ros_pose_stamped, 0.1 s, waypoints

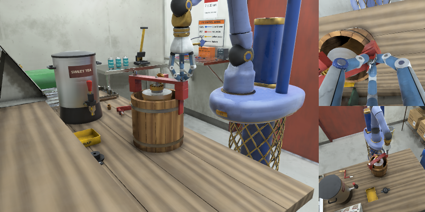R 419 -13 1086, -6 -4 -100, 68 73 -7, 16, tips 0 -16 147, 14 8 146, -14 10 145. Base. Camera 1057 656 1266, -59 -75 -31, -78 62 -2
pose: {position: {x: 0.4189, y: -0.0135, z: 1.0859}, orientation: {x: -0.366, y: -0.930, z: 0.029, w: 0.023}}
gripper: {position: 0.0160}
thumb: {thumb_x: 0.0000, thumb_y: -0.0157, thumb_z: 0.1465}
index: {index_x: 0.0135, index_y: 0.0078, index_z: 0.1458}
middle: {middle_x: -0.0136, middle_y: 0.0097, middle_z: 0.1452}
base: {forward: 0.0000, left: 0.0000, turn_left: 0.000}

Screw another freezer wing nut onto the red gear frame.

pose: {position: {x: 0.4156, y: -0.0130, z: 1.0906}, orientation: {x: -0.366, y: -0.930, z: 0.017, w: 0.015}}
gripper: {position: 0.0185}
thumb: {thumb_x: 0.0000, thumb_y: -0.0177, thumb_z: 0.1465}
index: {index_x: 0.0155, index_y: 0.0078, index_z: 0.1458}
middle: {middle_x: -0.0156, middle_y: 0.0097, middle_z: 0.1452}
base: {forward: -0.0001, left: 0.0000, turn_left: 0.000}
